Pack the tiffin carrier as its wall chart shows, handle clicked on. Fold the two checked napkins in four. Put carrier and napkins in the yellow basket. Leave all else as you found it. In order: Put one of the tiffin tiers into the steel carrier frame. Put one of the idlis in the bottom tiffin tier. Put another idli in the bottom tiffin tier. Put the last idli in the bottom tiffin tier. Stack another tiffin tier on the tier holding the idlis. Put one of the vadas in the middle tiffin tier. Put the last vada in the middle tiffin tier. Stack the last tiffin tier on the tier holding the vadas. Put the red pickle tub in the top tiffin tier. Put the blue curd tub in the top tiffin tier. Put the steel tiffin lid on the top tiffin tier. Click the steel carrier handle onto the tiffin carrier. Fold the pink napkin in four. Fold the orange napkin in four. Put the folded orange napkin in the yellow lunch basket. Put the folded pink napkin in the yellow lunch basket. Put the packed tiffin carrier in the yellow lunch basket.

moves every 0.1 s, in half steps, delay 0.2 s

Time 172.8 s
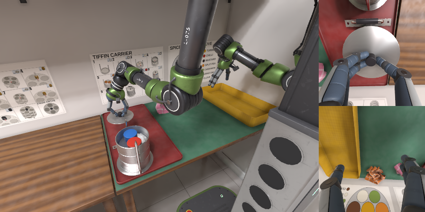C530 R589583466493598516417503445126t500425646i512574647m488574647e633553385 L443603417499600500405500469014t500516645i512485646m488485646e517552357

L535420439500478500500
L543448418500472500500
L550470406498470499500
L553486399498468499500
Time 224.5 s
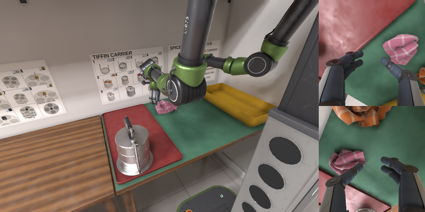C530 R537609486500600500593500464040t500471645i512528647m488528647e609543413 L491609456500600500536500593040t500529646i512472647m488472646e520547360

R503544499e499554502 L501546498e499554502
R503532499e499548502 L503532499e499548502
hold
R501506498
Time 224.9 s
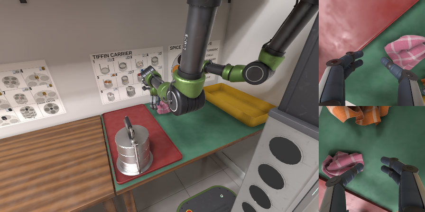C530 R537617486500600500593500464040t500471645i512528647m488528647e609552413 L491617456500600500536500593040t500529646i512472647m488472646e520556360

L501500498
hold
hold
hold
R488506500500496500500
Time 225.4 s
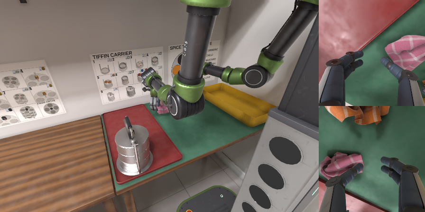C530 R537618486500600500593500464040t500471645i512528647m488528647e609556413 L491618456500600500536500593040t500529646i512472647m488472646e520559360

R473514502500492500500t500509498i500492498m500492498
R455524505499486502500t500503500i500497500m500497500
R444532508499482502500t500509498i500493499m500493499
R440538510500480500500t500521492i500483495m500483495
